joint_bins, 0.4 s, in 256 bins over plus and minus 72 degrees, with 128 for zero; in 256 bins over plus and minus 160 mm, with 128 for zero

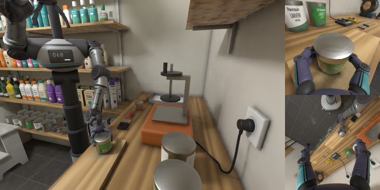R joints 134 -11 60 31 144 110 130, 358 0 1395, 0 0 -100, 0 100 0, 83, tips 0 -50 96, 8 49 97, -8 49 97. L joints 61 0 35 46 -9 58 60, 481 96 955, 97 2 -26, 2 -100 0, 55, tips 0 34 96, 8 -32 97, -8 -32 97. Torso joints 538. Camera 950 28 1300, -83 45 -32, 48 88 -2

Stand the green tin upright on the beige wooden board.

128 128 128 127 128 128 128 255 128 128 128 128 128 128 128 128 128 124 126 128 120 127 124 130 58 128 129 128 128 128 128 128 127 128 128
